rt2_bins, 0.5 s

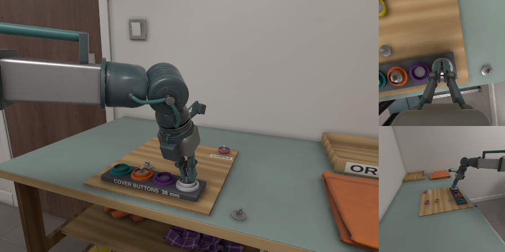R 602 486 54, 6 42 -90, 99 -15 0, 5. Camera 768 -1 320, -31 91 -28, 94 33 3

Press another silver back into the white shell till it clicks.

0 128 129 120 128 128 128 255
